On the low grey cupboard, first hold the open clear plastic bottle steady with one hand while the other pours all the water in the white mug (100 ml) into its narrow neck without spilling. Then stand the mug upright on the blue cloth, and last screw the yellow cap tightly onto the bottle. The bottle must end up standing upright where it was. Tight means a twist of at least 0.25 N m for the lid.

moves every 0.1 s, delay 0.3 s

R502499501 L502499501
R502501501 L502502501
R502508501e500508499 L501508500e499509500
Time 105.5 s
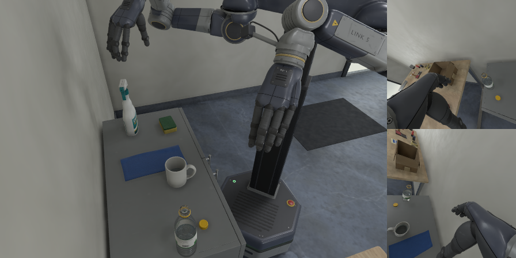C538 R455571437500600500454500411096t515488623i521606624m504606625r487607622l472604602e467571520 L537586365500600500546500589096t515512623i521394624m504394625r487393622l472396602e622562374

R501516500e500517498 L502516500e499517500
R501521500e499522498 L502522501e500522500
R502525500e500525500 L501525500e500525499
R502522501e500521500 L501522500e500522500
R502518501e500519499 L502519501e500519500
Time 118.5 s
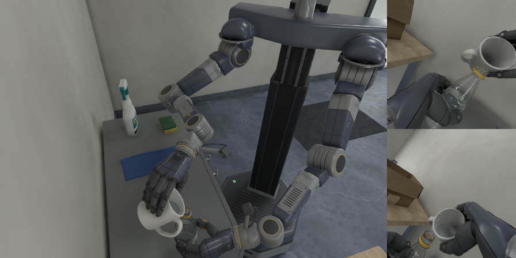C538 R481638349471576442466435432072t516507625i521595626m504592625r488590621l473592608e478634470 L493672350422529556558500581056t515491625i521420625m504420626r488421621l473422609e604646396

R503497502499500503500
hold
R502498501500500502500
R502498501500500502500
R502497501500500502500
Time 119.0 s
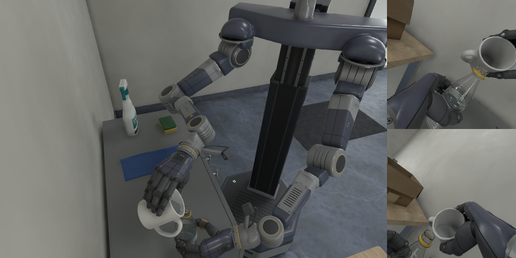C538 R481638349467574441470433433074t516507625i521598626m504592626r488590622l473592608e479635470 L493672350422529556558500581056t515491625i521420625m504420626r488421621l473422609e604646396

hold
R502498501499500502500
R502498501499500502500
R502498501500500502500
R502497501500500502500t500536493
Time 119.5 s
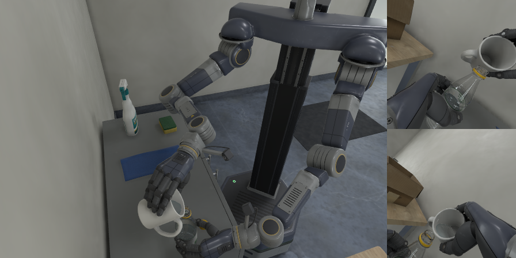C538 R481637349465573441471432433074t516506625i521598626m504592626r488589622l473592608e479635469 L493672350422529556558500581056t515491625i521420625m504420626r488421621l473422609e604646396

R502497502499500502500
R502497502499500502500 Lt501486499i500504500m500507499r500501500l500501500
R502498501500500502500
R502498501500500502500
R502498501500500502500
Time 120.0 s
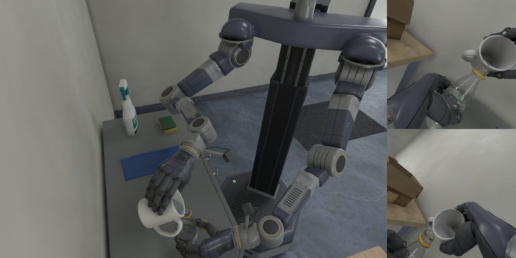C538 R482637349463571441473430433074t515506625i521598626m504592626r488589622l473592608e479636469 L493672350422529556558500581056t515491625i521420625m504420626r488420621l473422609e604646396

R502498502500500502500
hold
R502497501499500502500
hold
R502498501500500502500
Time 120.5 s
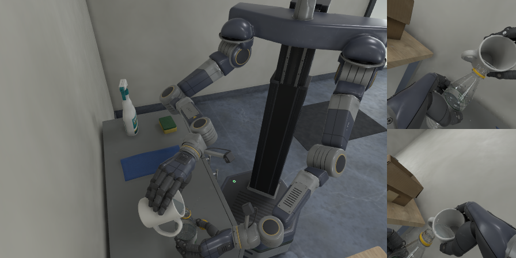C538 R482637349460570441476430433074t515506625i521598626m504592626r488589622l473592608e479636469 L493672350422529556558500581055t516490625i521420626m504420626r488420622l473423609e604646396

R502498501500500502500
R502497501499500502500
R502498502499500502500
R502498502500500502500
R502497501500500502500
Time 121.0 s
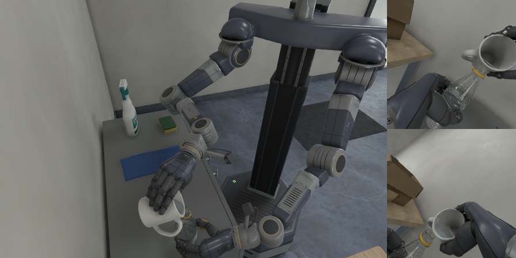C538 R482637349458569440478429433074t515506625i521598626m504592626r488589622l473592608e479636469 L493672350422529556558500581055t516490625i521420626m504420626r488420622l473423609e604646396

hold
R502498501500500502500
hold
R502498502499500502500
R502497502499500502500
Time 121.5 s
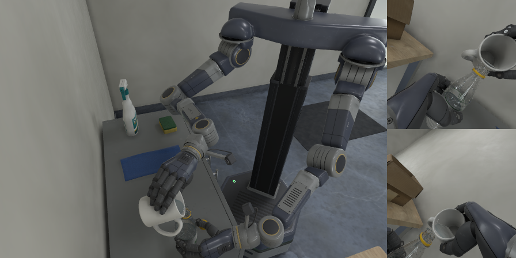C538 R482636349457567440480428434074t515506625i521598626m504592626r488589622l473592608e480636469 L493672350422529556558500581055t516490625i521420626m504420626r488420622l473423609e604646396

R502497501500500502500
R502498501500500502500e499496497
hold
R501498501499500502500
R502497501
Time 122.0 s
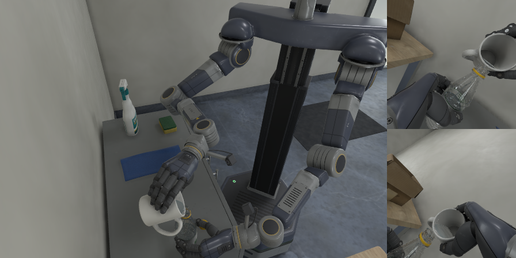C538 R483636349455566440482427434074t515506625i521598626m504592626r488589622l473592608e480637469 L493672350422529556558500581055t516490625i521420626m504420626r488420622l473423609e604646396

R502498501500500502500
R502498501500500502500
Rt502537494r500497500
R502498502
hold
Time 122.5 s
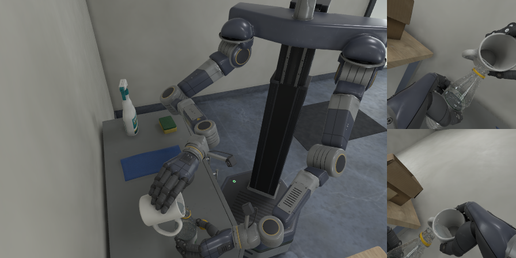C538 R483636349453564440484426434074t515506625i521598626m504592626r488589622l473592608e480636469 L493672350422529556558500581055t516490625i521420626m504420626r488420622l473423609e604646396

hold
hold
R501498501500500501500
R502498501499500502500
R502497501499500502500
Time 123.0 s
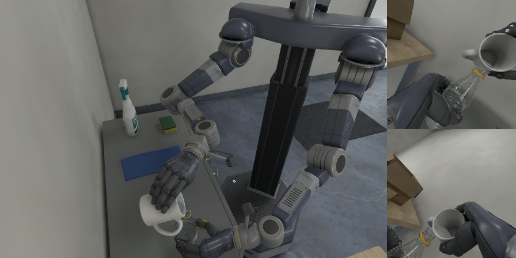C538 R483636349452564440484426434074t516506625i521597626m504592626r488589622l473592608e480636469 L493672350422529556558500581055t516490625i521420626m504420626r488420622l473423609e604646396

R502498501500500502500
R502498501
R502498501500500502500
R502497501499500502500
R502498501499500502500
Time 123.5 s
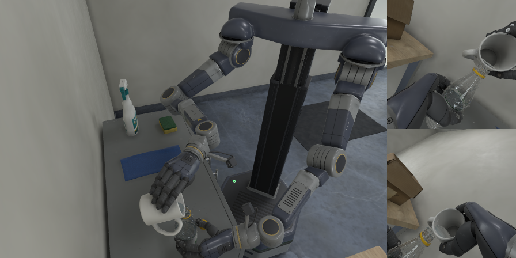C538 R483636349451563439486426435074t516506625i521597626m504592626r488589622l473592608e480637469 L493672350422529556558500581055t516490625i521420626m504420626r488420622l473423609e604646396

R502498502500500502500
R502498502500500502500
hold
R502498501500500502500
Rt500537494
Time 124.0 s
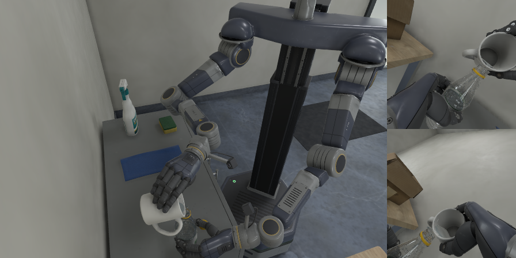C538 R483636349449561439488425435074t516506625i521597626m504592626r488589622l473592608e480637469 L493672350422529556558500581055t516490625i521420626m504420626r488420622l473423609e604646396

R502498501499500502500
R502498501499500502500
R503499501500500502500
R502498501500500503500
R502498501
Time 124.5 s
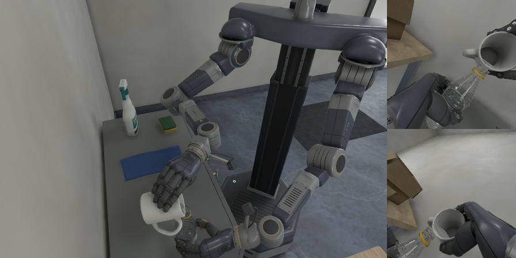C538 R483635349447559439490424435074t515506625i521597627m504592626r488589622l473592608e480637469 L493672350422529556558500581055t516490625i521420626m504420626r488420622l473423609e604646396

R502498502499500502500
R502498502499500502500
R502498501500500502500
R502498501500500502500
R502497501499500502500
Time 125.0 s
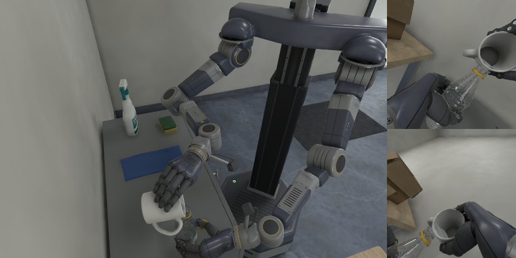C538 R484635349445557439493424436074t515506625i521597627m504592626r488589622l473592608e480638469 L493672350422529556558500581055t516490625i521420626m504420626r488420622l473423609e604646396

R502497501499500502500
R502498501500500503500
R502499502500500503500
R502498502
R503497501499500502500
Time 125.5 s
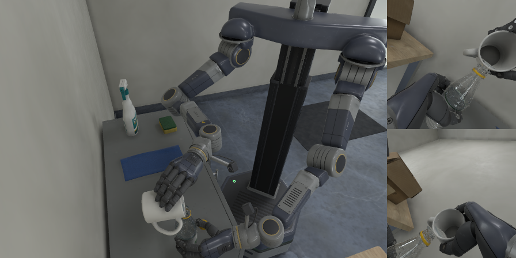C538 R484635349443555438496423436074t515506625i521597627m504592626r488589622l473592608e481638469 L493672350422529556558500581055t516490625i521420626m504420626r488420622l473423609e604646396

R503498501499500503500e499497497
R502499501500500503500e499497498
R501497501500500503500e500498498
R502497501500500503500
R502498501499500503500
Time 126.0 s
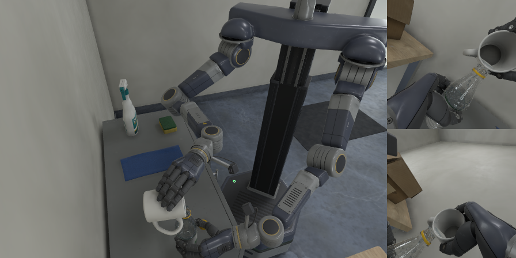C538 R484635349441552438499423436074t515506625i521597627m504592626r488589622l473592608e481638469 L493672350422529556558500581055t516490625i521420626m504420626r488420622l473423609e604646396

R502498501499500503500
R502498502500500503500
R503498502500500503500
R502497501499500504500
R503498501499500504500
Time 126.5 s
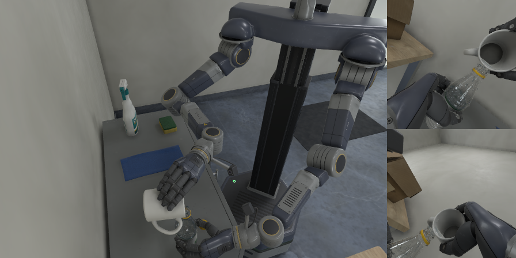C538 R484634349438548438503423437074t515506625i521597627m504592626r488589622l473592608e481638469 L493672350422529556558500581055t516490625i521420626m504420626r488420622l473423609e603646396

R503498501499500504500
R503498501499500504500
R503498501500500504500
R503498502500500505500
R503497502499500506500
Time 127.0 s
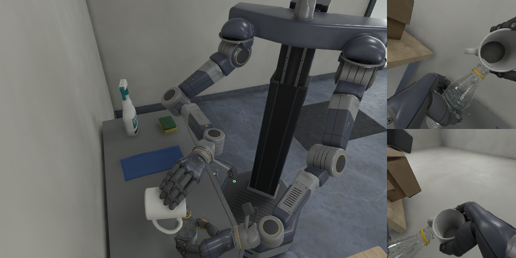C538 R485634349435543437508422438074t515506625i521597627m504592626r488589622l473592608e481638469 L493672350422529556558500581055t516490625i521420626m504420626r488420622l473423609e603646396

R503497501499500505500
R503498501499500503500
hold
hold
hold
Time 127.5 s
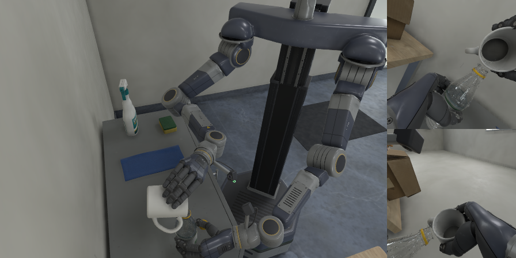C538 R486633350432537437515423438074t515506625i521597627m504592626r488589622l473592608e481638469 L493672350422529556558500581055t516490625i521420626m504420626r488420622l473423609e603646396

hold
hold
hold
hold
hold
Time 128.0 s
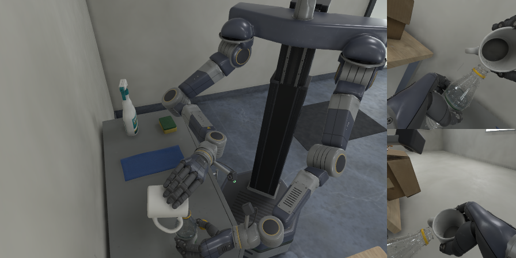C538 R486633350432537437515422439074t515506625i521597627m504592626r488589622l473592608e481639469 L493672350422529556558500581055t516490625i521420626m504420626r488420622l473423609e603646396

hold
hold
hold
hold
hold
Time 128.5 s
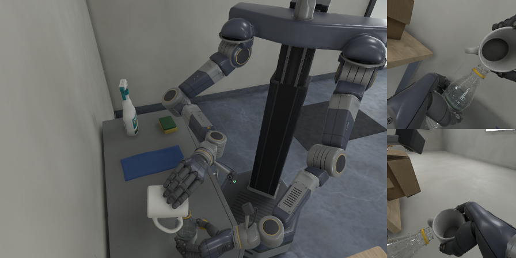C538 R486633350432537437515422439074t515506625i521597627m504592626r488589622l473592608e481639469 L493672350422529556558500581055t516490625i521420626m504420626r488420622l473423609e603646396

hold
hold
hold
hold
hold
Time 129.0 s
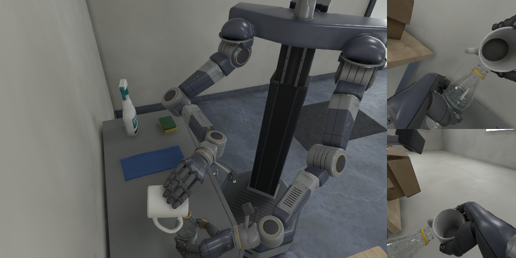C538 R486633350432537437515422439074t515506625i521597627m504592626r488589622l473592608e481639469 L493672350422529556558500581055t516490625i521420626m504420626r488420622l473423609e603646396

hold
R499498501501500495500
R496497500502500489500
R493495500502500484500e496493497
R492495500502500479500e495491498
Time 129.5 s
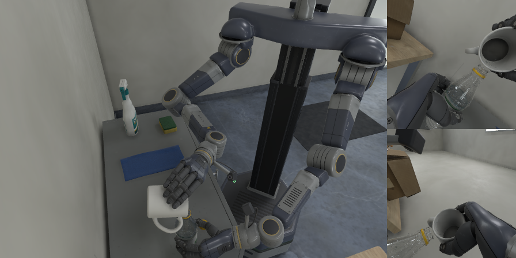C538 R486633350432538437514423438074t515506625i521597627m504592626r488589622l473592608e481639469 L493672350422529556558500581055t516490625i521420626m504420626r488420622l473423609e603646396

R487495500503500475500e494490499
R482497499503500473500e493488500
R478498500503501473500e492487501
R478499502502502473500e493489503
R479504514498507477500e498504511
